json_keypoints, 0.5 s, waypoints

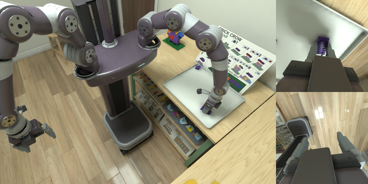R 239 -499 235, 0 0 -100, 0 -100 0, 94. L 475 345 18, 0 0 -100, 23 -97 0, 31. Base. Camera 654 -273 866, -51 32 -80, 55 83 -2
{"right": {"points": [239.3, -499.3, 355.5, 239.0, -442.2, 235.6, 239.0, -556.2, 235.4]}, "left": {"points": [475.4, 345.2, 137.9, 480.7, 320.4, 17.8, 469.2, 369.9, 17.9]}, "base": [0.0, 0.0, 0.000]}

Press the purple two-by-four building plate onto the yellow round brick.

{"right": {"points": [238.8, -499.4, 355.6, 238.7, -442.3, 235.7, 238.7, -556.3, 235.6]}, "left": {"points": [416.7, 374.2, 189.5, 418.1, 364.5, 69.5, 413.8, 384.0, 69.5]}}
